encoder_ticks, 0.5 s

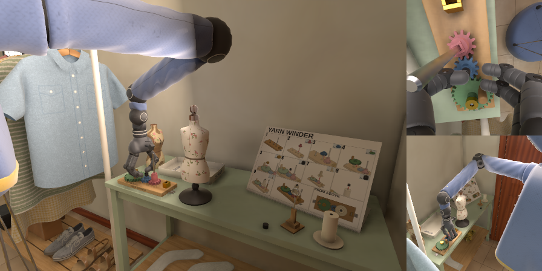R joints 92 7 -113 105 -68 -4 5, 610 125 61, 1 0 -100, -100 -4 -1, 19, tips 0 -20 155, 15 21 160, -15 21 160. Torso joints 774. Base. Camera 130 -736 469, 69 69 -24, 70 -71 -1
3093,2123,767,3241,1270,1998,2105,19,0,-20,155,15,21,160,-15,21,160,774,0,0,2048

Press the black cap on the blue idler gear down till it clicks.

3159,2124,782,3376,1224,1985,2208,40,0,-32,160,15,29,160,-15,29,160,767,0,0,2048
